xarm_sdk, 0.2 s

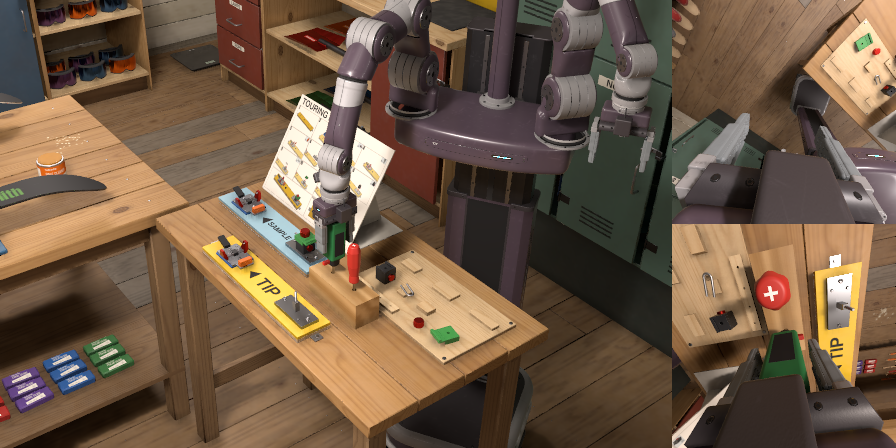R 393 -255 152, 0 0 -100, 86 -51 0, 66. L 248 334 429, 0 0 -100, 0 -100 0, 94. Base. Camera 2002 431 1346, -77 -33 -55, -39 92 0
right.set_servo_cartesian([393.1, -254.7, 151.7, -179.8, 0.1, 59.4])
right.set_gripper_position(599)
left.set_servo_cartesian([248.2, 333.9, 428.6, -179.8, 0.2, 0.0])
left.set_gripper_position(850)
base.move(0.0, 0.0, 0.0)

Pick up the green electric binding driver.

right.set_servo_cartesian([393.6, -255.0, 152.0, -179.8, 0.1, 59.4])
right.set_gripper_position(289)
left.set_servo_cartesian([248.4, 333.8, 428.6, -179.8, 0.3, 0.0])
